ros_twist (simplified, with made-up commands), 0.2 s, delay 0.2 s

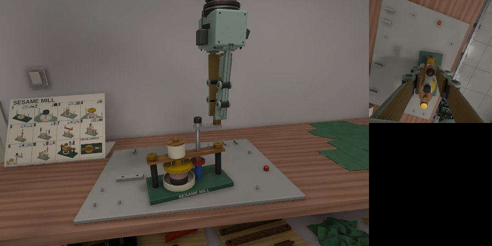R 413 -686 234, 0 5 -100, -98 -18 -1, 33. Base. Camera -128 -547 372, 95 -7 -30, -10 -99 -6

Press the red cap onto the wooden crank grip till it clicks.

twist: {linear: {x: 0.003, y: -0.012, z: 0.122}, angular: {x: 0.00, y: 0.00, z: 0.00}}
gripper: {position: 0.033}
cmd_vel: {linear: {x: 0.000, y: 0.000}, angular: {z: 0.00}}
